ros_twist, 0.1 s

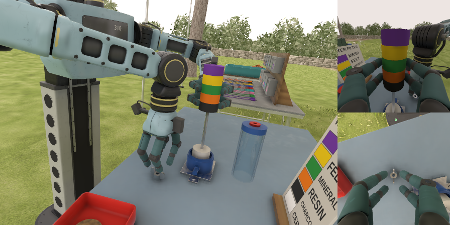R 470 -159 50, 0 0 -100, 4 100 0, 23, tips 18 -20 131, 19 20 131, -19 20 131, -19 -20 131. L 533 -46 205, 37 -93 0, -93 -37 0, 40, tips 19 29 131, 19 -28 131, -19 -28 130, -19 28 130. Base. Camera 699 -519 320, -48 81 -32, 84 53 9

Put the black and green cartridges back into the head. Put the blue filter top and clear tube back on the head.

right_twist: {linear: {x: 0.000, y: 0.000, z: 0.000}, angular: {x: 0.00, y: 0.00, z: 0.00}}
right_gripper: {position: 0.024}
right_thumb: {thumb_x: 0.000, thumb_y: 0.000, thumb_z: 0.000}
right_index: {index_x: 0.000, index_y: 0.000, index_z: 0.000}
right_middle: {middle_x: 0.000, middle_y: 0.000, middle_z: 0.000}
right_ring: {ring_x: 0.000, ring_y: 0.000, ring_z: 0.000}
left_twist: {linear: {x: 0.009, y: 0.003, z: -0.026}, angular: {x: 0.00, y: 0.00, z: 0.00}}
left_gripper: {position: 0.025}
left_thumb: {thumb_x: 0.000, thumb_y: 0.000, thumb_z: 0.000}
left_index: {index_x: 0.000, index_y: 0.000, index_z: 0.000}
left_middle: {middle_x: 0.000, middle_y: 0.000, middle_z: 0.000}
left_ring: {ring_x: 0.000, ring_y: 0.000, ring_z: 0.000}
cmd_vel: {linear: {x: 0.000, y: 0.000}, angular: {z: 0.00}}
